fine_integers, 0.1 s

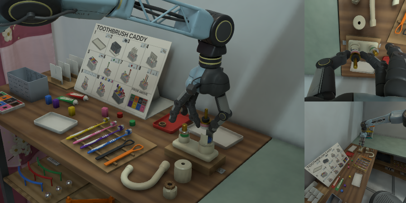R 870 -232 148, -1 0 -100, -46 89 0, 23, tips 0 -25 175, 30 95 176, 0 22 177, -30 95 176. Camera 347 -1058 683, 36 83 -44, 92 -40 0
87015,-23222,14785,7353,-30483,-46,2306,0,-2482,17521,3034,9483,17638,0,2153,17749,-3034,9493,17629

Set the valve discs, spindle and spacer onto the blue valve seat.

87874,-22759,14490,6740,-30701,35,849,0,-726,16874,3034,9559,17588,0,-631,16548,-3034,9569,17579
